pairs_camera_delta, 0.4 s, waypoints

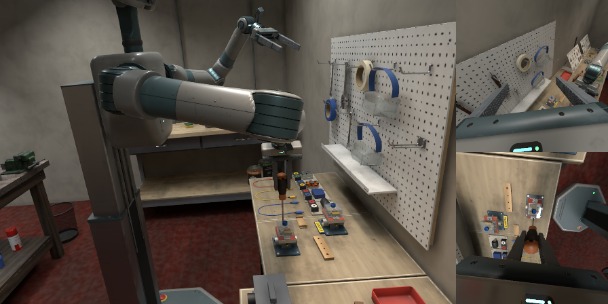R 193 119 1064, 11 86 49, -99 8 9, 32. L 259 -445 1280, 67 58 -47, -70 28 -65, 128. Base. Camera 700, -9 -94 -32

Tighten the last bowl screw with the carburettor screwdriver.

R: position x=+3 y=-1 z=+0 rotation rx=-4.3 ry=-47.8 rz=-16.1 grip=-9 | L: position x=+0 y=+0 z=+1 rotation rx=+0.1 ry=+0.0 rz=+0.0 | base forward=+0 left=+0 turn_left=+0.0
